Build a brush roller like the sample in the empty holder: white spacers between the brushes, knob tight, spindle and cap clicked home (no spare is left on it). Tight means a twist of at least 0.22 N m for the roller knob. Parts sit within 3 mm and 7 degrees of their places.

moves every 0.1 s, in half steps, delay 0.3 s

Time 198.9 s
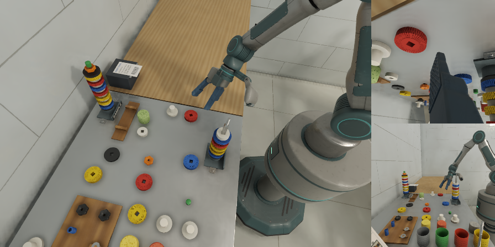C556 R525660376460582459561490421072e600533371

R491506492
R479516484
R466530476
R460540470
R462544474
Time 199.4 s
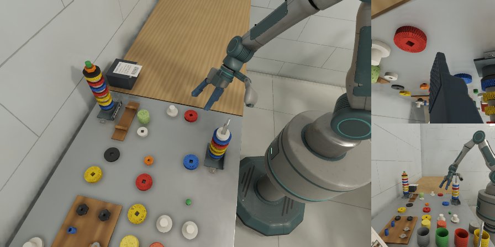C556 R523662375460582459561490421072e598534371

R471540482
R482530491
R489520498
R497510501
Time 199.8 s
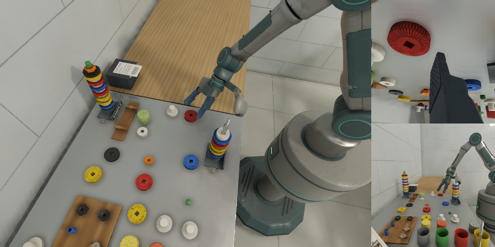C556 R516669370460582459561490421072e590538371

hold
hold
hold
hold
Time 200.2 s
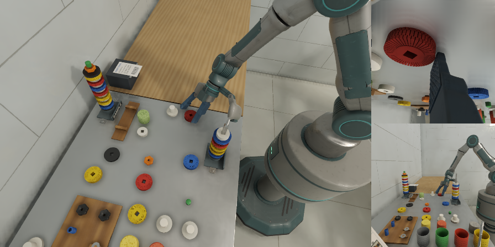C556 R513675369460582459561490421072e585542373

hold
R502498501
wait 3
R503496499500500500470
hold
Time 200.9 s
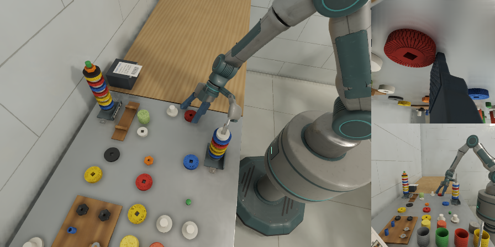C556 R513675370460582459561490421072e585542373

hold
hold
hold
hold
R501492498
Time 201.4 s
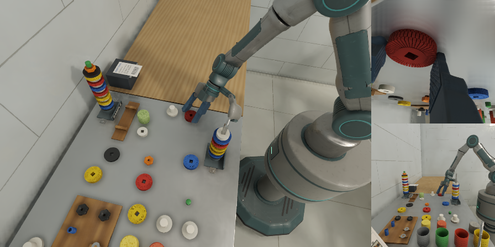C556 R513674370460582459561490421056e586542373

R501478498
R502456494497498501500
R503432488494494501500
R505408473487486501500
R514388452478474500500
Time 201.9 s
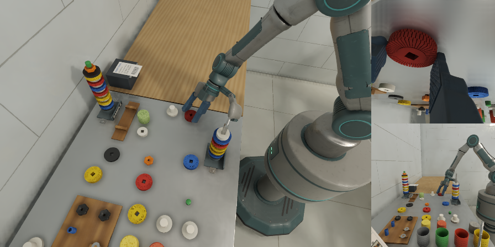C556 R513673370460582459561490421056e587541372

R528378439475464498500
R539376437479456498500
R547374440487452501500
R549374444495450506500
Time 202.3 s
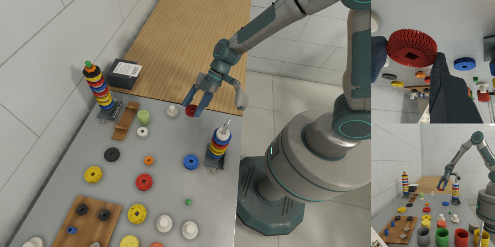C556 R515652362466576445571482432056e597533367

R548376444503446511500
R549380438512444516500
R549392433514442514500
R552410432514444511500
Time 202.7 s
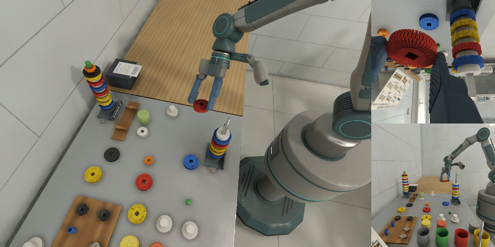C556 R523629352483572433588480457056e605529362

R547434441512450505500
R545452449510456500500
R534474460506466498500
R524494474504478498500
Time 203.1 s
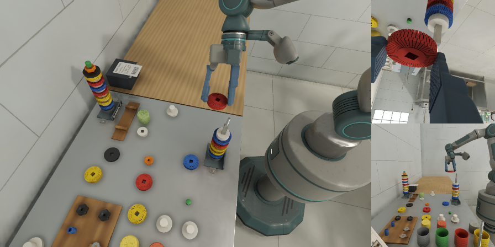C556 R534605337505579439600492498056e618523351

R515504489502490498500
R508502497500496500500
hold
R502498500
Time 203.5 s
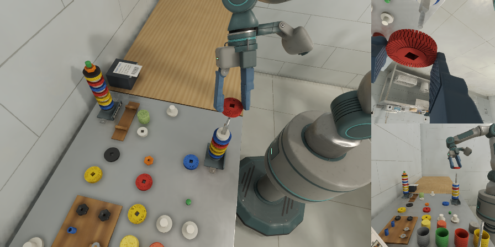C556 R540601330519582445598490519056e618523349

hold
R502504500
R502518500
R502532502
R500540502500502500500
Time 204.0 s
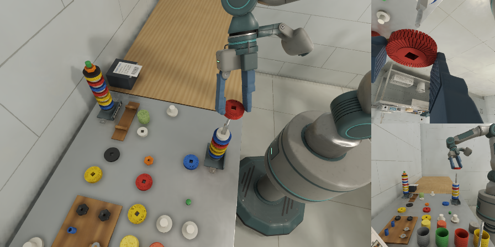C556 R541601330519581445597490520056e618523349

R502542500
R502542500
R504538500
R502534500
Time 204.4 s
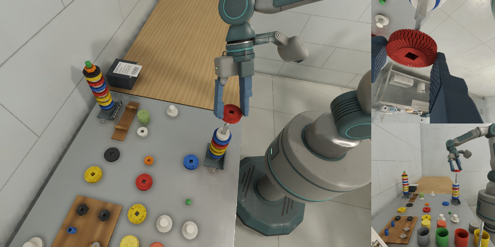C556 R540609330519581445598490520056e616524349

R502528500
R502522500
R502518500
R504520500
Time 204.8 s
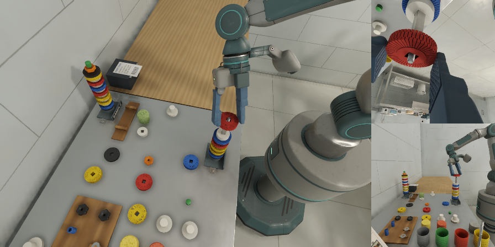C556 R540617330519581445598490520056e613525350

R504528500
R502536500
R502536500
R502528500
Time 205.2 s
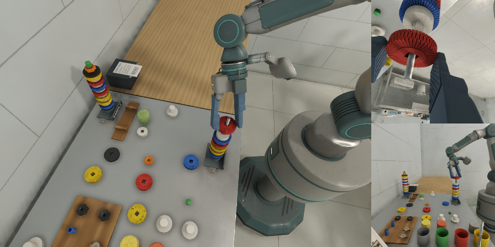C556 R541622330519581445598490520056e611525350

R502516500
R502506500
hold
R504498500
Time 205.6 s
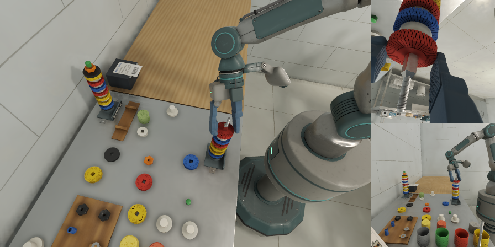C556 R541629330519581445598490520056e608526351

hold
R502498500500500500516
hold
hold
hold
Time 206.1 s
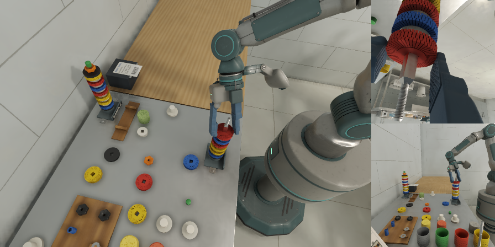C556 R541630330519581445598490520056e608526351

hold
hold
R503494506
R504486517
R503476532
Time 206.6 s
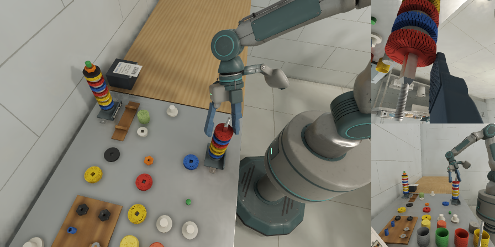C556 R541630330519581445598490520072e607526351

R497464548
R485466551500502498500
R469480545499506494500
R446504539497512490500
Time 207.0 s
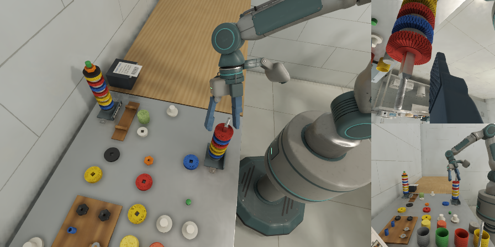C556 R540626336519581445598491519072e609526352

R422528533497518486500
R404550531498522486500
R393564530501522488500
R389566534503520496500
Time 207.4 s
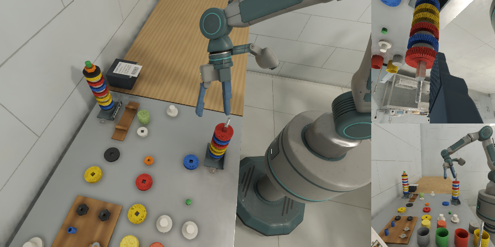C556 R529626345520579442598484512072e597531358

R385564538507516505500
R381558544509514512500
R377552545508516515500
R383546543505520513500
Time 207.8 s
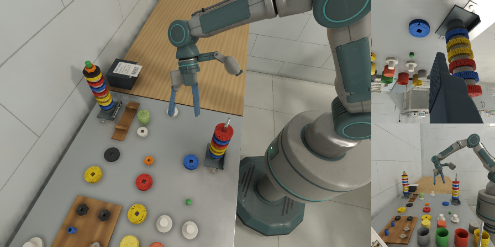C556 R505640353516579442598478498072e577546365

R394546537501522512500
R414544527499522511500
R435544519496518507500
R457536510497512505500
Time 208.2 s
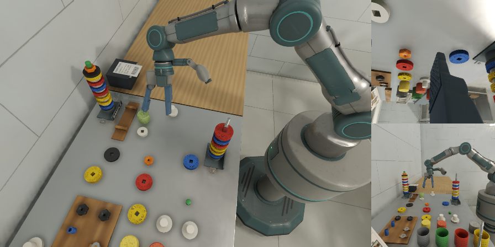C556 R481651362503582443598486485072e563562370

R477530502499508504500
R492516496
hold
hold
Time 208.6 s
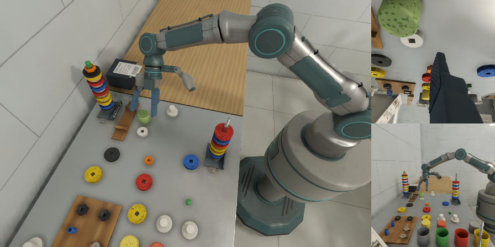C556 R471659364496581442596488477072e558571373

hold
R498506488500500500484
R495516474
R488530457
R486538452
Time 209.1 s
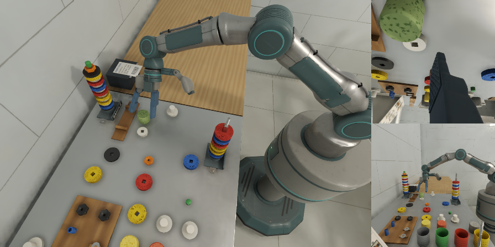C556 R470661364494581442596489475072e557571373

R488542456
R490540467
R491532482
R493520492498500501500
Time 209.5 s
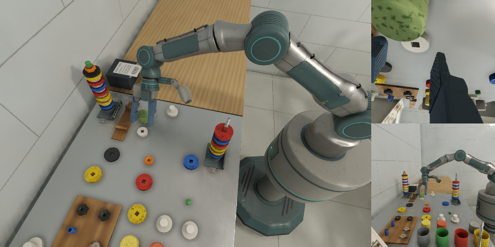C556 R467668355495581442596489476056e554576368

R497508499
hold
hold
hold
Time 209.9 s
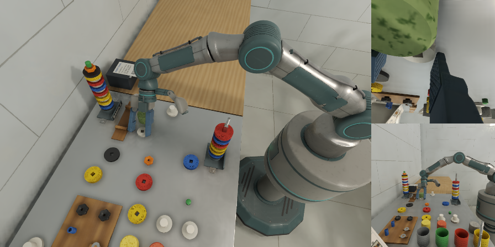C556 R465675351495581442596489476056e551580368

hold
R503488501
R503474501
R503454503
R505444509500498500500
R509444529500494500500
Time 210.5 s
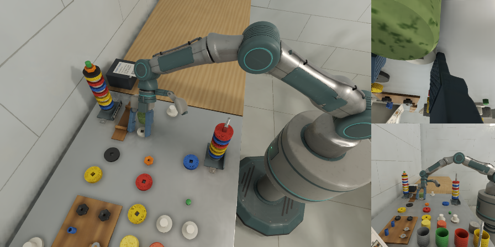C556 R465674351495581442596489476056e552579368

R512452549503488501500
R514460559503486503500
R515470554503486501500
R515484537500490500500
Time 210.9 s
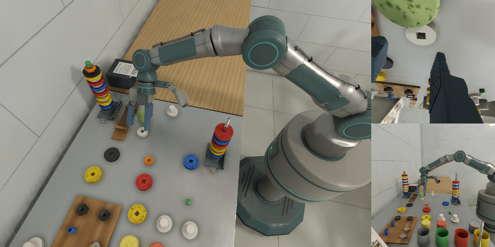C556 R466663356496581442597489478056e554576370

R513496519498494499500
R512506506498496499500
R505514497498498498500
hold
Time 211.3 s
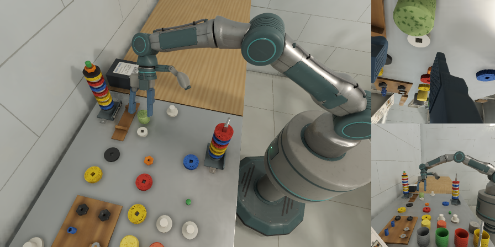C556 R468658365500582442599490487056e554577374

R502502498
hold
hold
R501506487
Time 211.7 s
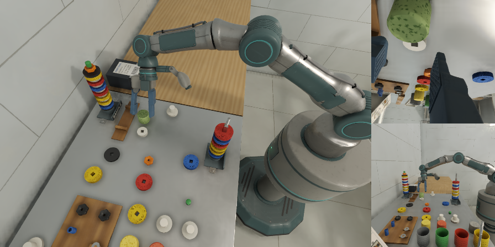C556 R469661365502581441599489488056e554579374

R498514474
R496528456
R494540448
R493544452
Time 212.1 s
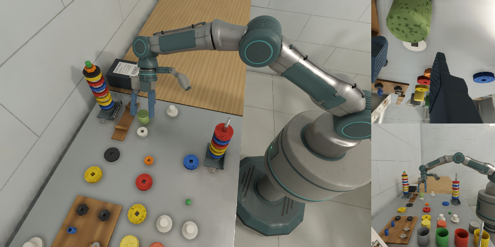C556 R468662363502581441599489488056e553579373

R492540467
R494532483
R496522491
hold
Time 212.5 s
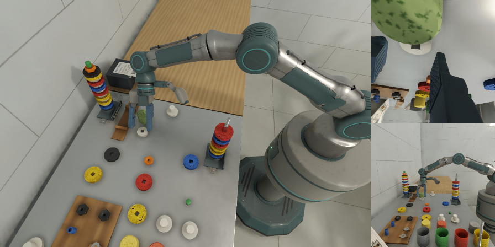C556 R467670354502581441599489488056e551581369

R502500500
hold
hold
hold
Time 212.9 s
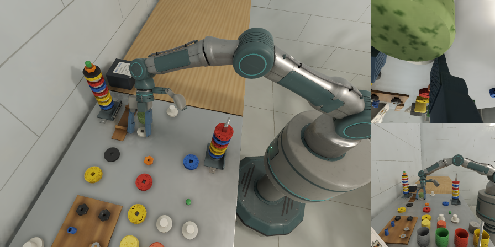C556 R465675352502581441599489488056e549584368

R502496502
R502486502
R502474502
R503456503
R504446509
R509444529502500500500
R513450546
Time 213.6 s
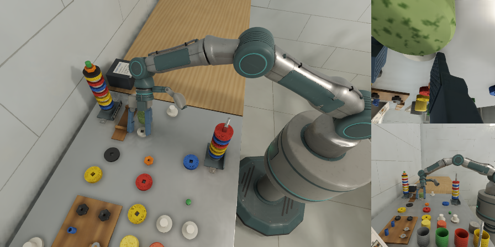C556 R465672352502581441599489488056e550582368

R513460555502498501500
R512470553503498503500
R512484536500500502500
R514494518498500498500
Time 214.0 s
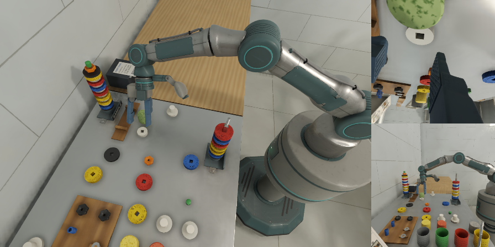C556 R467661359502582442599489488056e553579371

R509506504497500496500
R503514497498500498500
R503512495
hold
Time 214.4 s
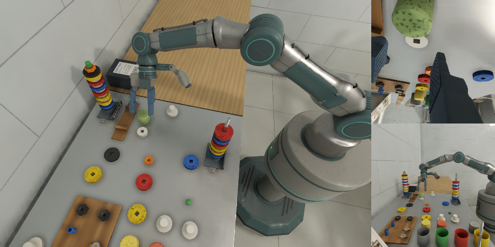C556 R469659366502582442599490489056e554578374

hold
hold
R499504488
R498514474
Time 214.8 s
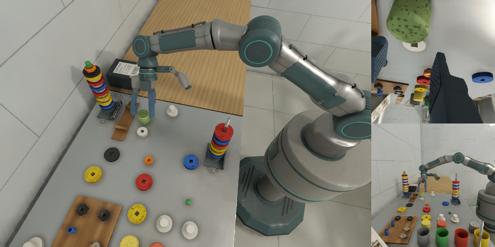C556 R469661365502581441599489489056e554579374

R494530456
R492540448
R493544452
R494540466
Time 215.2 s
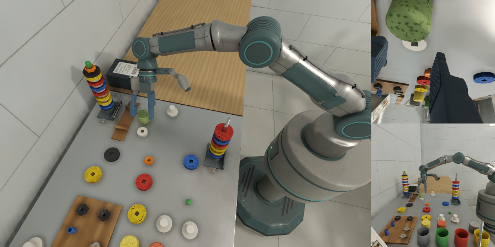C556 R468663362502581442599489489056e553580372

R494530483
R496520491
R500510498
hold
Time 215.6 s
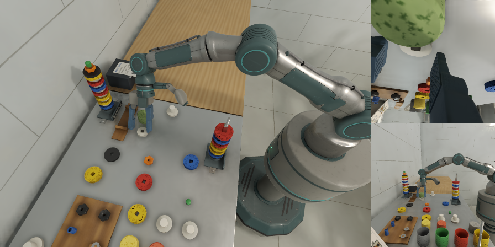C556 R466673353503581442599489489056e550584368

hold
hold
R502496502
R502486500
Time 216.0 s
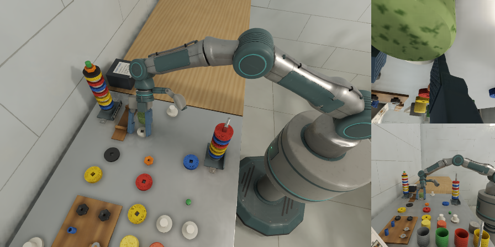C556 R465675352502581442599489489056e549585368

R502472502
R503456503
R504446509500502500500
R509444529
R513450548502500501500
R513462556504498501500
